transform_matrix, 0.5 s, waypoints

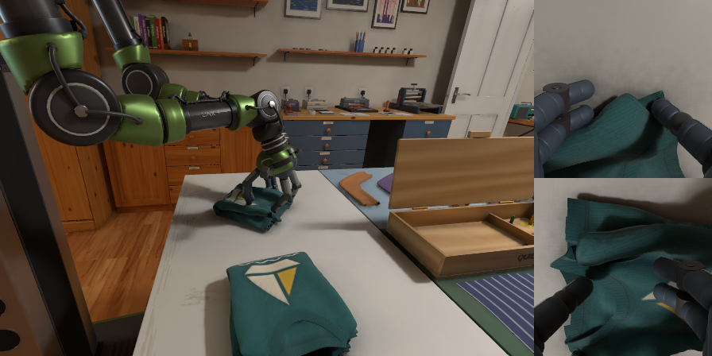R 465 -70 48, -21 13 -97, -82 51 25, 49, tips 0 -34 146, 12 33 147, -12 32 147. L 553 18 20, 2 -3 -100, 44 -90 4, 47, tips 0 33 145, 12 -31 146, -12 -32 146. Base. Camera 283 -655 362, 29 88 -37, 95 -30 3
right matrix: -0.526 -0.824 -0.211 0.465 -0.851 0.509 0.132 -0.070 -0.001 0.249 -0.969 0.048; gripper: 0.049; thumb: 0.000 -0.034 0.146; index: 0.012 0.033 0.147; middle: -0.012 0.032 0.147
left matrix: 0.900 0.435 0.018 0.553 0.436 -0.899 -0.033 0.018 0.002 0.038 -0.999 0.020; gripper: 0.047; thumb: 0.000 0.033 0.145; index: 0.012 -0.031 0.146; middle: -0.012 -0.032 0.146
base: 0.000 0.000 0.000

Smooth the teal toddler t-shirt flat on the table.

right matrix: -0.555 -0.826 -0.103 0.447 -0.832 0.551 0.063 -0.075 0.005 0.120 -0.993 0.083; gripper: 0.057; thumb: 0.000 -0.038 0.146; index: 0.012 0.037 0.147; middle: -0.012 0.037 0.147
left matrix: 0.825 0.565 0.009 0.548 0.565 -0.825 -0.009 0.020 0.002 0.012 -1.000 0.060; gripper: 0.056; thumb: 0.000 0.038 0.146; index: 0.012 -0.036 0.146; middle: -0.012 -0.037 0.146
base: 0.000 0.000 0.001
